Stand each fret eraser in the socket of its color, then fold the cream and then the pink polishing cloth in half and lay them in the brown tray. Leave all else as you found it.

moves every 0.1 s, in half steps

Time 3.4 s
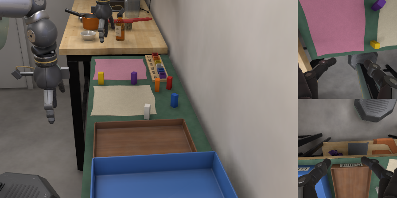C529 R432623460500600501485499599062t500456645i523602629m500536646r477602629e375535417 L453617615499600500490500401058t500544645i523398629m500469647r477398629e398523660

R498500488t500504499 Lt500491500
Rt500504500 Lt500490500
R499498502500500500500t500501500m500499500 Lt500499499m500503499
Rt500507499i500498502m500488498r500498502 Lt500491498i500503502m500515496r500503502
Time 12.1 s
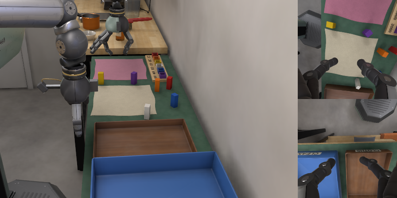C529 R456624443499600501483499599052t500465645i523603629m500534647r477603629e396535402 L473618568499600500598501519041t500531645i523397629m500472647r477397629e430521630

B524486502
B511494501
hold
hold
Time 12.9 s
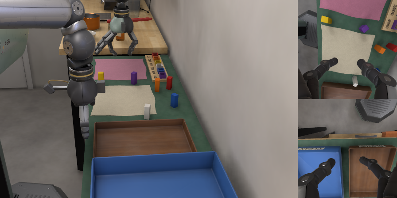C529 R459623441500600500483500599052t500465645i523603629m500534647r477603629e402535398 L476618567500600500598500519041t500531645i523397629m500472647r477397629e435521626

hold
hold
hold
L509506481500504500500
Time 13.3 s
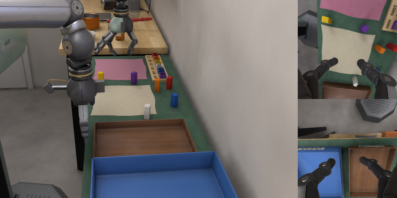C529 R459623442500600500483500599052t500465645i523603629m500534647r477603629e402535398 L476618566500600500598500519041t500531645i523397629m500472647r477397629e435521626

L520516456500508500500
L532526432500512500500
L541530415500514500500
L547536400500518500500
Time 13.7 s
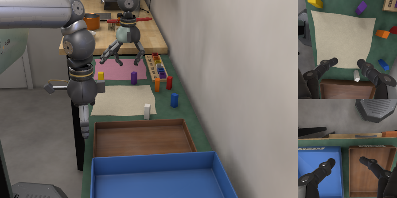C529 R459623442500600500483500599052t500465645i523603629m500534647r477603629e402535398 L484624550499600500600501509041t500531645i523397629m500472647r477397629e444523613

L549538393499518498500e547524384
L553540390499518498500e540530375
L552538395499520498500e530536378
L546536403499518498500
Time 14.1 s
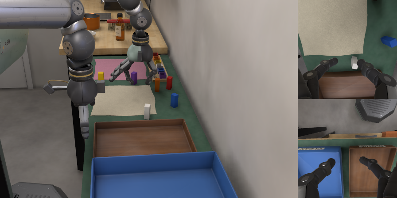C529 R459623441500600500483500599052t500465645i523603629m500534647r477603629e402535398 L496633527499600500600501495041t500531645i523397629m500472647r477397629e453530587

L541530415499516498500
L532522434499512498500
L521514458499508498500
L509506481
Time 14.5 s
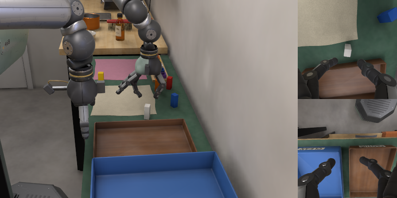C529 R459623441500600500483500599052t500465645i523603629m500534647r477603629e402535398 L502638514499600501599501487041t500531645i523397629m500472647r477397629e455537569

L501500498
L499498502498500499500
hold
L497502503
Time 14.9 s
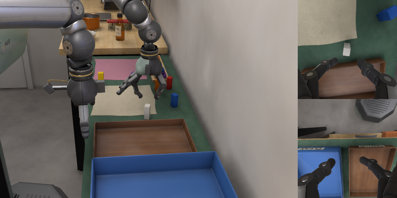C529 R459623442500600500483500599052t500465645i523603629m500534647r477603629e402535398 L503638513500600500599500487041t500531645i523397629m500472647r477397629e455537568

L496518507500504500500
L495536512500506500500
L495544512499506498500
L496542507
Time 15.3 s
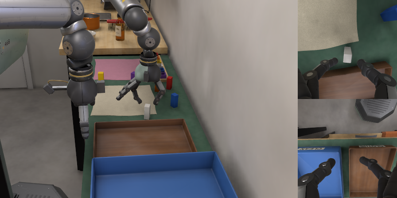C529 R459623441500600500483500599052t500465645i523603629m500534647r477603629e402535398 L502645515500600500599499483041t500531645i523397629m500472647r477397629e456541570

L497538505
L499532502e511536497
L498520501e510532499
Le503514497
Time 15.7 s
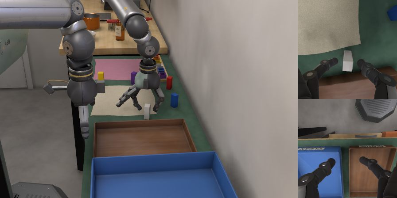C529 R459623441500600500483500599052t500465645i523603629m500534647r477603629e402535398 L502652515500600500599500483041t500531645i523397629m500472647r477397629e458546570

hold
hold
hold
hold
L499498504
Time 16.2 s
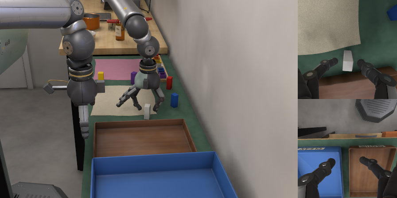C529 R459623441500600500483500599052t500465645i523603629m500534647r477603629e402535398 L502651515501600500599499483041t500531645i523397629m500472647r477397629e458546570

hold
hold
hold
L496498501501500502500t500496500m500504500
Lt500495500m500505500
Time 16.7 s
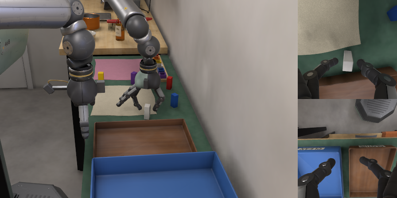C529 R459623442500600500483500599052t500465645i523603629m500534647r477603629e402535398 L502651515500600500599500483037t500529645i523397629m500474647r477397629e458546570

Lt500495500m500505500
Lt500495500m500505500
Lt500495500m500505500
Lt500495500m500505500
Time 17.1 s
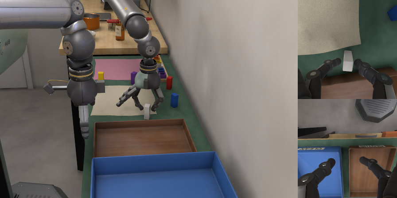C529 R459623441500600500483500599052t500465645i523603629m500534647r477603629e402535398 L502651515500600500599500483027t500524645i523397629m500479647r477397629e458546570

Lt500495500m500505500
Lt500495500m500505500
Lt500495500m500505500
Lt500495500m500505500
Lt500497499i500501501m500505498r500501501
Lt500493497i500505504m500512495r500505504
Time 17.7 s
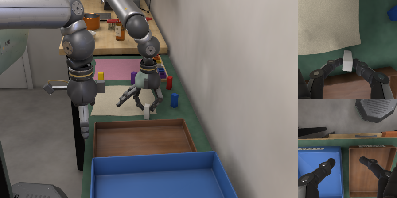C529 R459623441500600500483500599052t500465645i523603629m500534647r477603629e402535398 L502651515500600500599500483016t500518646i523398629m500484647r477398629e458546570

L497496503t500488495i500506505m500519491r500506505
L497478503i500506505m500519491r500506505
L499454502t500487495i500506505m500520492r500506505
L498432501i500506505m500519492r500506505
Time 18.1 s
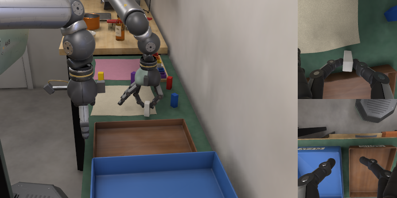C529 R459623441500600500483500599052t500465645i523603629m500534647r477603629e402535398 L502647515500600500599500483014t500518645i523404635m500486646r477404635e457544570

L498420507i500507505r500507505
L502424533500498500500i500507504r500507504
L505438565500496500500i500506504r500506504
L510466595498494501500i500506504r500506504
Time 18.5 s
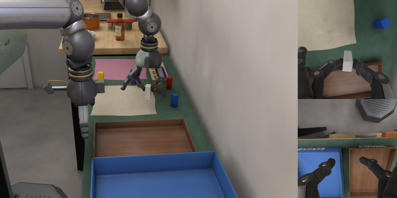C529 R459623441500600500483500599052t500465645i523603629m500534647r477603629e402535398 L503632521500600500599500484014t500518645i523412640m500486646r477412640e455534577

L514488617499490502500i500506503r500506503
L515500627501490502500i500502501r500502501
L515500625500490500500i500501500r500501500e497506589
L514498623500490500500i500502501r500502501e493510588
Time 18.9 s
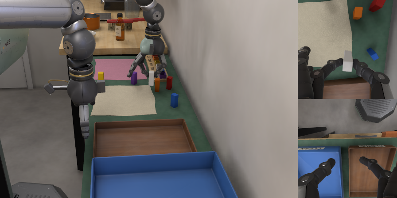C529 R459623442500600500483500599052t500465645i523603629m500534647r477603629e402535398 L506630547499600499600501491014t500518645i523417643m500486646r477417643e454533597

L515500625502490499500e488506577
L515500627502492499500e487514575
L515498627500492500500e486520573
L515500625500490500500
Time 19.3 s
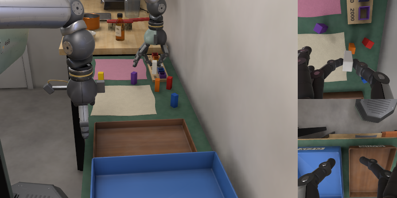C529 R459623442500600500483500599052t500465645i523603629m500534647r477603629e402535398 L510630574499600499600501498014t500517645i523419644m500486646r477419644e450535616

L515500625502490499500
L514498623502490499500
L514498623500490500500
L513498621500490500500
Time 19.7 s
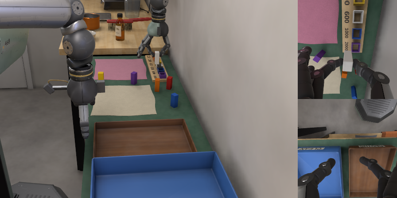C529 R459623442500600500483500599052t500465645i523603629m500534647r477603629e402535398 L514631601500600499600500506014t500517645i523419644m500486646r477419644e446538627

L513502621502492499500e493524527
L513514605502492499500
L508530583
L504536543502496499500
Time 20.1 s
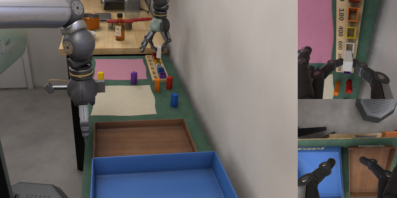C529 R459623442500600500483500599052t500465645i523603629m500534647r477603629e402535398 L516633622499600499599501511014t500517645i523419644m500486646r477419644e444543633

L498538515
L498522501
hold
hold
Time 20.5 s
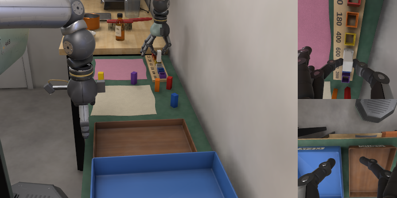C529 R459623442500600500483500599052t500465645i523603629m500534647r477603629e402535398 L517640625499600500599501512014t500517645i523419644m500486646r477419644e445546634

hold
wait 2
L497496497
hold
hold
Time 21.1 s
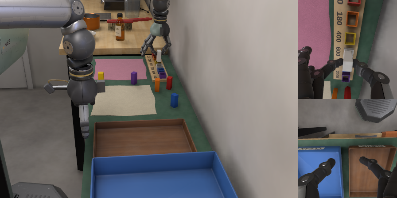C529 R459623442500600500483500599052t500465645i523603629m500534647r477603629e402535398 L517639625499600500599500512014t500517645i523419644m500486646r477419644e445546634

L498498499
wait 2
L502506491499500498500
L506514484
L503514489e512518492
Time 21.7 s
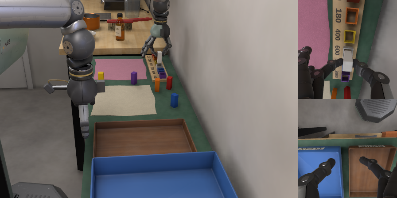C529 R459623442500600500483500599052t500465645i523603629m500534647r477603629e402535398 L518641623500600500599500512014t500517645i523419644m500486646r477419644e446547633

L501512496e510522497
L498514501e506522500
L496516501e506520500
L496518499
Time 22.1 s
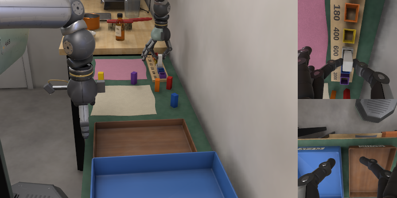C529 R459623442500600500483500599052t500465645i523603629m500534647r477603629e402535398 L518644623500600500599500512014t500517645i523419644m500486646r477419644e446551634

L496520499
L498516499
L499510498
hold
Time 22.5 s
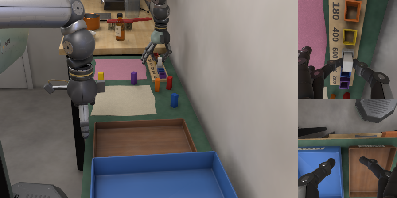C529 R459623442500600500483500599052t500465645i523603629m500534647r477603629e402535398 L518648623500600500599500512014t500517645i523419644m500486646r477419644e447553634

hold
L498504501
hold
Lt500490496i500501500m500514494r500501500
L498500499t500497499m500505499
L498496499t500501500i500499500m500500501r500499500
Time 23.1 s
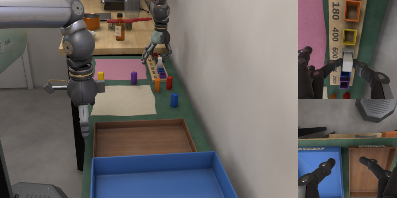C529 R459623442500600500483500599052t500465645i523603629m500534647r477603629e402535398 L518648623500600500599500512015t500518645i523420644m500485647r477420644e447553634

Li500499500m500499500r500499500
L498498499499502498500t500501500
Lt500501500m500500499
Lt500503500m500498500
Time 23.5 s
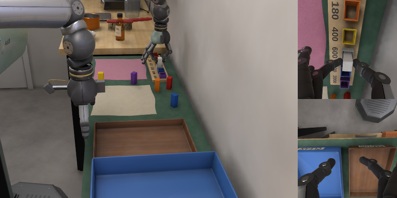C529 R459623442500600500483500599052t500465645i523603629m500534647r477603629e402535398 L518648623501600500599499511019t500520645i523419644m500483647r477419644e447552634

Lt500507500i500493496m500493500r500493496
L498498501t500510500i500488493m500489500r500488493
Li500484489m500490500r500484489
L496494501i500487490m500494500r500487490
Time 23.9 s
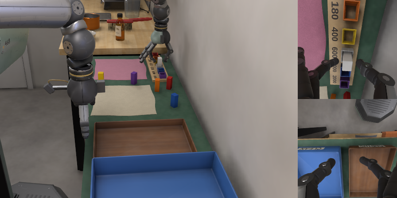C529 R459623442500600500483500599052t500465645i523603629m500534647r477603629e402535398 L518648623501600500599499511038t500528645i523406636m500473647r477406636e447552634

L496476501i500492494r500492494
L497456497i500494495r500494495
L500444479500504500500
L506446457500510500500i500498498r500498498
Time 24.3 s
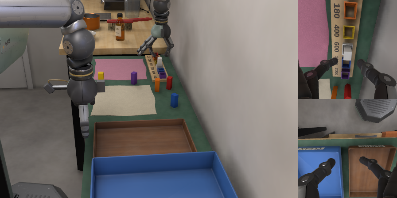C529 R459623442500600500483500599052t500465645i523603629m500534647r477603629e402535398 L518639620501600499600499509041t500530645i523399630m500472647r477399630e446549634

L512470423500518500500
L518498394501526502500i500499499r500499499
L520512379501530502500
L521512381500530500500
